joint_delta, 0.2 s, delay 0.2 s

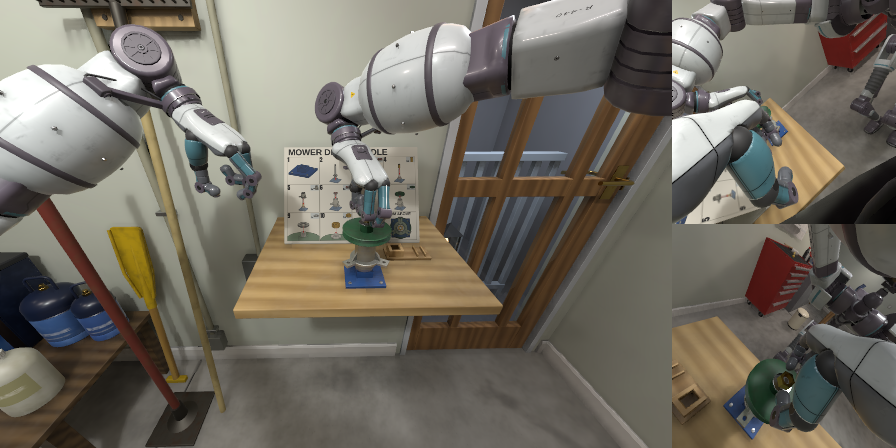R joints 159 19 -123 79 -35 111 32, 705 -90 155, -2 0 -100, -96 -29 2, 23, tips 24 28 133, 25 88 135, 9 54 93. L joints 119 44 -50 91 118 -103 -48, 696 187 219, 1 0 -100, 28 96 0, 24, tips 24 -28 133, 25 -89 135, 9 -54 93. Torso joints 283. Camera 268 -4 381, 88 -4 -47, -5 -100 0

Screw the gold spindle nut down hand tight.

R508496548594280543178499t500500500i500501499m500500500 L500500500501500500501501t500500500i500500500m500500500
